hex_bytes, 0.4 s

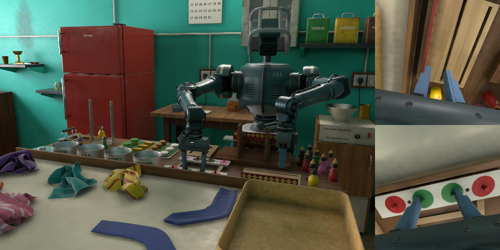R 26 437 1181, 0 100 0, -94 0 34, 65. L 343 387 1098, 0 100 0, 34 0 94, 26. Base. Camera 475, 0 22 98, 100 -1 0

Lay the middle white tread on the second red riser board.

8008017CE8008008007F5800800808800800800C33800800800
